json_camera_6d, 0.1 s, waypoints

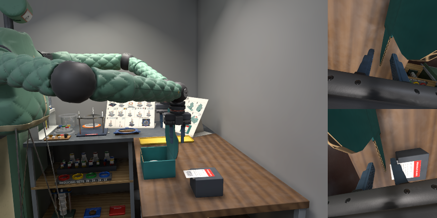R 57 136 1159, 0 99 16, 99 -2 15, 36. L 11 90 1467, 0 99 15, -99 2 -15, 36. Base. Camera 503, -2 -99 -15
{"right": {"position": [0.057, 0.136, 1.159], "rotation": [-0.155, -0.154, 0.976, 0.988, -0.022, 0.153], "gripper": 0.036}, "left": {"position": [0.011, 0.090, 1.467], "rotation": [0.152, 0.151, -0.977, -0.988, 0.022, -0.150], "gripper": 0.036}, "base": [0.000, 0.000, 0.000]}

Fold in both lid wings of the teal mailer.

{"right": {"position": [0.057, 0.136, 1.159], "rotation": [-0.163, -0.154, 0.974, 0.987, -0.024, 0.161], "gripper": 0.002}, "left": {"position": [0.012, 0.090, 1.467], "rotation": [0.161, 0.151, -0.975, -0.987, 0.024, -0.159], "gripper": 0.000}, "base": [0.000, 0.000, -0.001]}
